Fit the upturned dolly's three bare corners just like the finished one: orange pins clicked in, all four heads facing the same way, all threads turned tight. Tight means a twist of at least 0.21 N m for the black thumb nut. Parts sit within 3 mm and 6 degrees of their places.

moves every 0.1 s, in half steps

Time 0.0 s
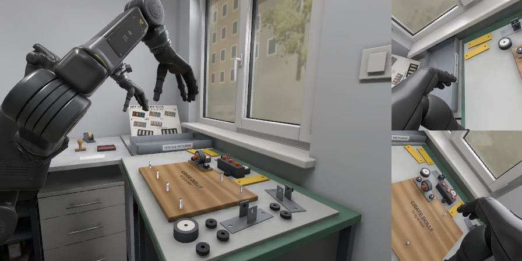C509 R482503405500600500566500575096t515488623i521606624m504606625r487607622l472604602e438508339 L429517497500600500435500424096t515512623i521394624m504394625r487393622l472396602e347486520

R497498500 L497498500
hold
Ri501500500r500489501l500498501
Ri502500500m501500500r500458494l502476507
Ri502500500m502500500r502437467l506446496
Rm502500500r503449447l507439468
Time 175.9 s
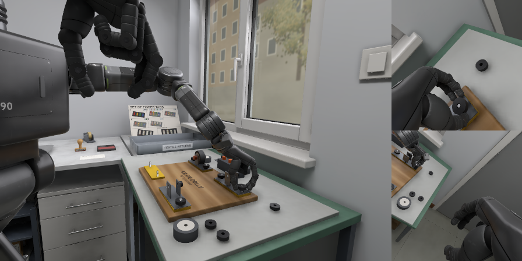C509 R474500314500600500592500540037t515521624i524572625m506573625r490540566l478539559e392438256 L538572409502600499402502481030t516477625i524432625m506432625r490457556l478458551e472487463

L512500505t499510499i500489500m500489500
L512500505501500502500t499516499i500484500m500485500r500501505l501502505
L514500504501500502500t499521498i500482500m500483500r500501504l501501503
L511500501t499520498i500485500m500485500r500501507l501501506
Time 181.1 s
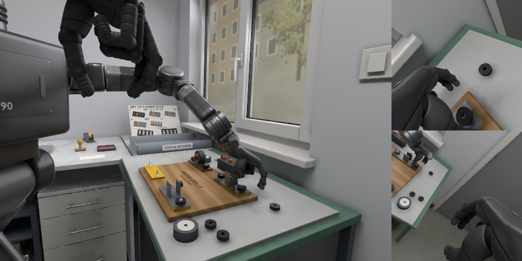C509 R474500315500600500592500540037t515521624i524572625m506573625r490540566l478539559e392438256 L542572410501600500402501482082t519504624i524408625m506408625r490460566l478461559e474487460

Lt495495500
hold
Lt499498500
hold
L503498503
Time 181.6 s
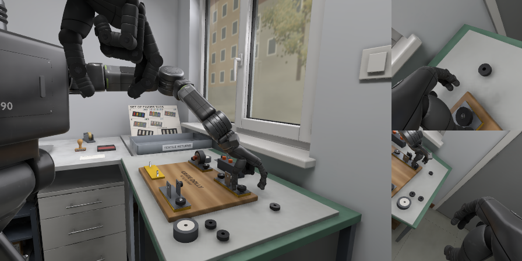C509 R474500314500600500592500540037t515521624i524572625m506573625r490540566l478539559e392438256 L542572410500600500402500482077t515499624i524408625m506408625r490460566l478461559e474487460

L508498503
L512498511
L512498526
L522496534t499497501
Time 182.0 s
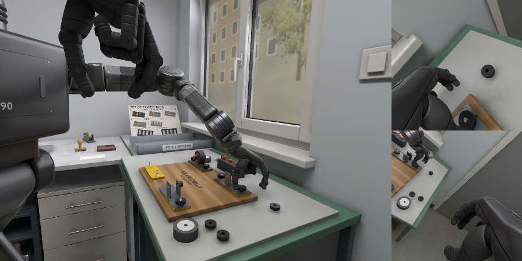C509 R474500314500600500592500540037t515521624i524572625m506573625r490540566l478539559e392438256 L545572412500600500402500482080t516502624i524408625m506408625r490460566l478461559e473487461

L533496527
L539496506t499493501e510504478
L537498484t502491501e514500464
L522498465t504491501
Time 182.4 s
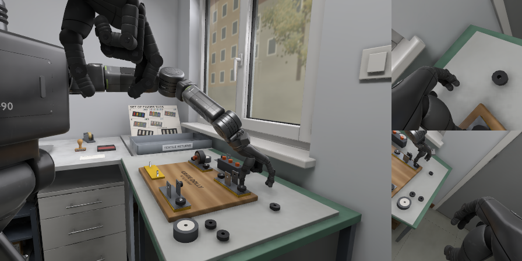C509 R474500315500600500592500540037t515521624i524572625m506573625r490540566l478539559e392438256 L552572414500600500402500482078t510500624i524408625m506408625r490460566l478461559e475488458

L502496456t506494501
L480498459t507499501
L464498473t507504500
L455498494t505508500
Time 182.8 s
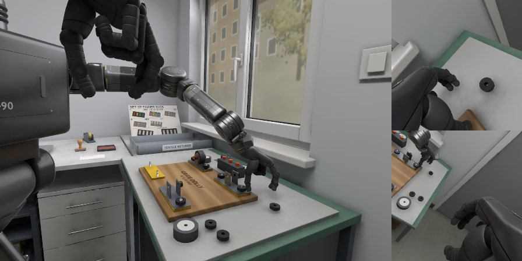C509 R475500314500600500592500540037t515521624i524572625m506573625r490540566l478539559e392438256 L550572407501600500402501482065t517488625i524408625m506408625r490460566l478461559e476488454

L456500517t502511499
L472500535t497511499
L494500545t494510499
L515500542t491506499e493496514
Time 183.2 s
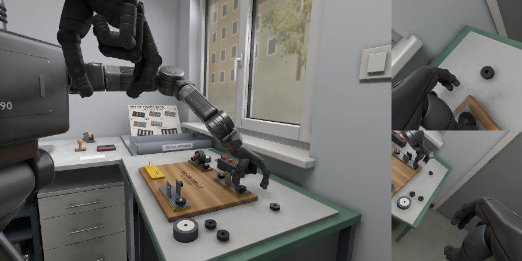C509 R474500314500600500592500540037t515521624i524572625m506573625r490540566l478539559e392438256 L545572411501600500402501482081t523503624i524408625m506408625r490460566l478461559e473487460

L532500531t490500500
L535498520t491495500
L524498516t496492500
L517498501t500492501
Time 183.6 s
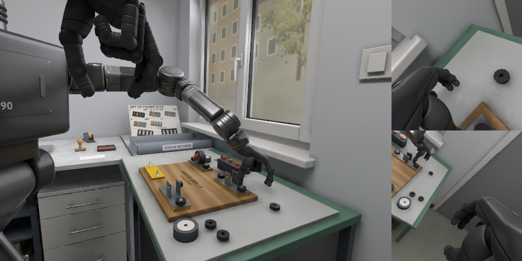C509 R475500314500600500592500540037t515521624i524572625m506573625r490540566l478539559e392438256 L551572416500600500402500482080t512502623i524408625m506408625r490460566l478461559e474488460

L524498479t502496501
L520496456t503498501
L503496445t503500500
L477498451e506494482
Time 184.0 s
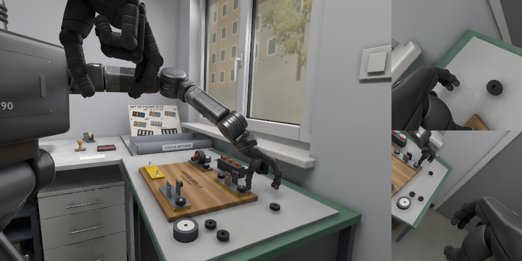C509 R475500314500600500592500540037t515521624i524572625m506573625r490540566l478539559e392438256 L554572409500600500402500482075t514498624i524408625m506408625r490460566l478461559e476489453

L454498471e498486504
L445496497e491484526
L448496526e483486544
L463500534e483492541
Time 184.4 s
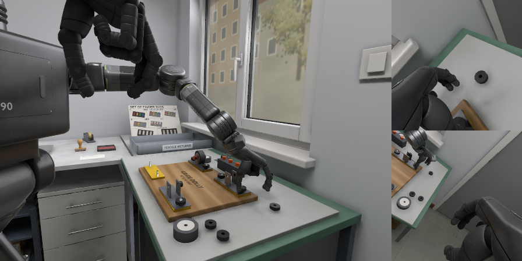C509 R474500314500600500592500540037t515521624i524572625m506573625r490540566l478539559e392438256 L544572407501600500402501482076t515499624i524408625m506408625r490460566l478461559e475486457

L483498520
L495500504
L500498500500502500500
L499498498
